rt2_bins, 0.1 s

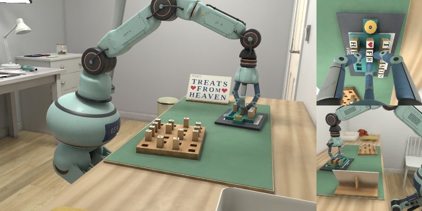R 593 -3 67, -1 1 -100, 81 -59 -1, 24, tips 0 -20 147, 17 10 146, -17 10 147. Base. Camera 652 -1195 345, -31 92 -24, 94 33 3

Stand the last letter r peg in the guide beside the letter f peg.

0 128 128 131 128 128 128 210 128 128 128 128 128 128 128 128 128 128 128 128
